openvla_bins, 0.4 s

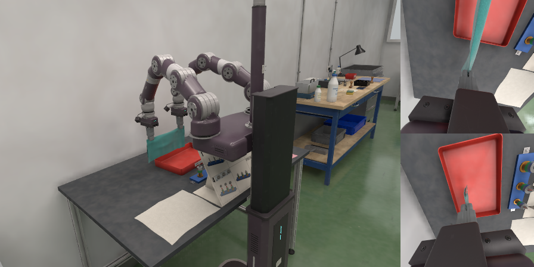R -123 -42 1712, 5 94 34, 78 18 -60, 2. L -274 25 1545, 3 94 33, 78 19 -60, 2. Base. Camera 761, -4 -94 -34

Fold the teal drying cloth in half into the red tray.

129 128 129 128 128 128 7 129 128 128 128 128 128 9 140 56 128
